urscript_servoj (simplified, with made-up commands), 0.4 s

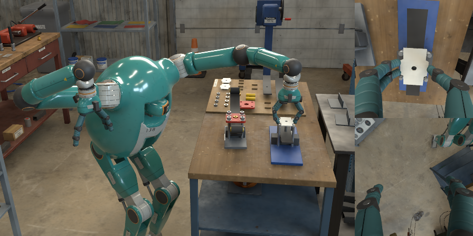R joints 127 133 -70 122 119 -113 -67, 269 -459 232, 0 0 -100, 0 100 0, 126, tips 0 -75 146, 12 74 147, -12 74 147. L joints 126 51 -94 48 -71 94 53, 658 251 125, -5 2 -100, 86 51 -3, 53, tips 0 36 145, 12 -35 147, -12 -35 147. Torso joints 380. Base. Camera 1372 -1275 886, -60 69 -41, 77 64 -4
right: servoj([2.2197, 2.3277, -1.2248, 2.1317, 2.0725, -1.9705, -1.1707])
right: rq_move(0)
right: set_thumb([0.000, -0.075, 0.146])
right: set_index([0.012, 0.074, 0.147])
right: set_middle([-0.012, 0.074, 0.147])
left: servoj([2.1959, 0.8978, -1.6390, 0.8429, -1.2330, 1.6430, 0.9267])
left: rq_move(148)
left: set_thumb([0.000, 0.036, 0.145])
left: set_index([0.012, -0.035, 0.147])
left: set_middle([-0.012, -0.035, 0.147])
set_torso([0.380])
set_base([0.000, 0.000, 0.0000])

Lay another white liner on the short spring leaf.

left: servoj([2.1814, 0.9031, -1.6391, 0.8606, -1.2363, 1.6239, 0.9351])
left: rq_move(178)
left: set_thumb([0.000, 0.024, 0.143])
left: set_index([0.012, -0.025, 0.146])
left: set_middle([-0.012, -0.025, 0.145])
set_base([0.000, 0.000, 0.0001])
